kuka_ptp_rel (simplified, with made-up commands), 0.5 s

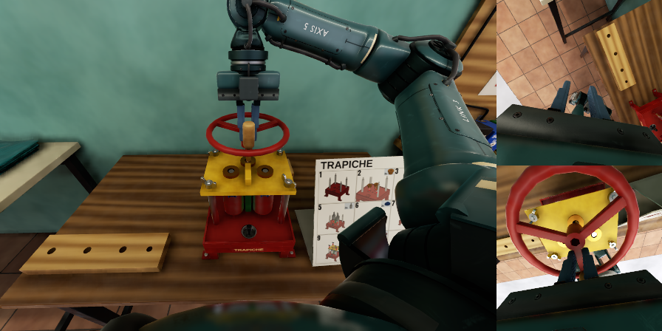R joints 114 52 -89 103 -60 106 -94, 394 -225 347, -16 10 -98, -50 -86 -1, 14. L joints 127 80 -90 128 -76 109 -112, 334 342 355, 25 8 -96, 34 -94 1, 34. Torso joints 327. Base. Head -32 40. Camera 102 -45 545, 66 -40 -64, -53 -85 0

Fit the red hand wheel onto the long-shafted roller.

R: PTP_REL {A1 -0.05, A2 0.56, A3 -2.06, A4 1.31, A5 -0.54, A6 -1.58, A7 -0.85}
R: GRIP(0.4)
